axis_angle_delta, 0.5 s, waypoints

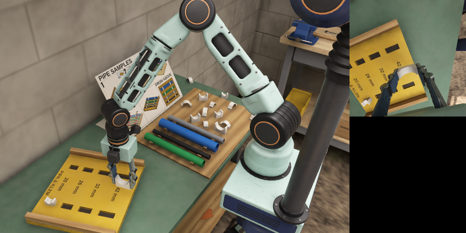R 434 180 99, 0 -1 -100, -98 -19 1, 53. Base. Camera -70 749 943, 38 -69 -61, -87 -50 2

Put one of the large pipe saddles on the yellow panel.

position: 0.3 9.3 -3.1; rotation: 0.10 -0.02 0.99 6.3; gripper: 4.4
